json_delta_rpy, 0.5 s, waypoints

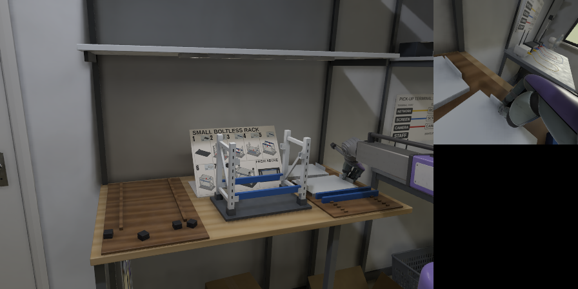R 928 -94 41, 30 16 -94, 46 -89 0, 0, tips 17 44 121, 18 56 121, 4 53 124, -12 51 119, -27 53 107. Base. Camera -348 678 544, 96 -12 -25, -12 -99 1

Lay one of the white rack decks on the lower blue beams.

{"arm": {"position": {"x": -1.6, "y": 8.3, "z": 37.7}, "rotation": {"roll": 0.2, "pitch": 0.0, "yaw": 0.0}, "thumb": {"thumb_x": 5.4, "thumb_y": 36.6, "thumb_z": -27.1}, "index": {"index_x": 1.8, "index_y": -19.6, "index_z": -7.6}, "middle": {"middle_x": 1.9, "middle_y": -18.9, "middle_z": -10.4}, "ring": {"ring_x": 0.0, "ring_y": -0.2, "ring_z": 0.0}, "little": {"little_x": 0.1, "little_y": -0.1, "little_z": 0.0}}}
